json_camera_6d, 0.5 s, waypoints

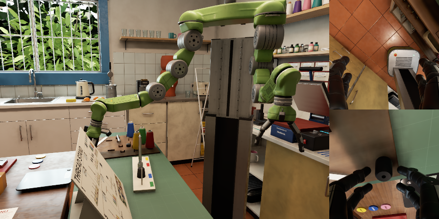R -405 225 1184, -28 95 16, 7 18 -98, 49, tips 19 -32 147, 18 33 147, -18 32 146, -18 -32 146. L 431 129 833, 0 98 18, -88 -9 47, 126, tips 18 74 147, 18 -74 147, -18 -74 147, -18 74 147. Base. Camera 484, 1 -98 -18
{"right": {"position": [-0.405, 0.225, 1.184], "rotation": [0.958, 0.261, 0.118, 0.071, 0.184, -0.980], "gripper": 0.049, "thumb": [0.019, -0.032, 0.147], "index": [0.018, 0.033, 0.147], "middle": [-0.018, 0.032, 0.146], "ring": [-0.018, -0.032, 0.146]}, "left": {"position": [0.431, 0.129, 0.833], "rotation": [-0.479, 0.158, -0.863, -0.878, -0.092, 0.471], "gripper": 0.126, "thumb": [0.018, 0.074, 0.147], "index": [0.018, -0.074, 0.147], "middle": [-0.018, -0.074, 0.147], "ring": [-0.018, 0.074, 0.147]}, "base": [0.000, 0.000, 0.000]}

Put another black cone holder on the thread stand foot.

{"right": {"position": [-0.405, 0.225, 1.184], "rotation": [0.958, 0.257, 0.130, 0.085, 0.179, -0.980], "gripper": 0.014, "thumb": [0.019, -0.013, 0.144], "index": [0.018, 0.010, 0.143], "middle": [-0.018, 0.011, 0.143], "ring": [-0.018, -0.011, 0.143]}, "left": {"position": [0.430, 0.129, 0.833], "rotation": [-0.479, 0.158, -0.863, -0.878, -0.094, 0.470], "gripper": 0.126, "thumb": [0.018, 0.074, 0.147], "index": [0.018, -0.074, 0.147], "middle": [-0.018, -0.074, 0.147], "ring": [-0.018, 0.074, 0.147]}, "base": [0.000, 0.000, 0.000]}
